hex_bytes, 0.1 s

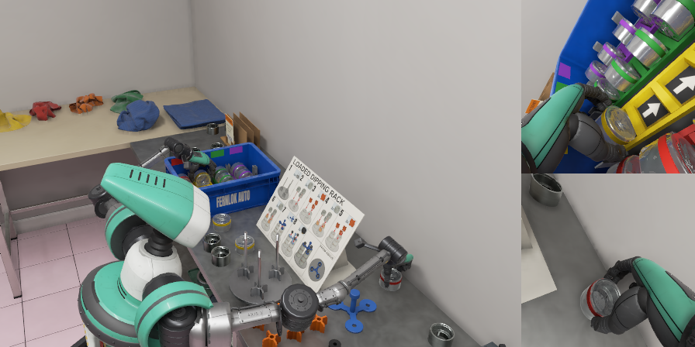R 425 1021 1184, 6 100 7, 47 -9 88, 64, tips 15 7 125, 23 85 126, 7 86 125, -10 41 66, -21 39 60. L -232 1002 1774, -3 96 27, -90 9 -42, 70, tips 15 -4 125, 24 -89 126, 6 -87 126, -10 -42 57, -22 -41 52. Base. Camera 1059, 1 49 87, 100 -1 0

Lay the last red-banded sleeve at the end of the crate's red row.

8008008008008008005C580083F80080181C7F38007DE8058008008008008008008008008008008008004D78007F18008008008008008008008017FC7F180B812832800800800
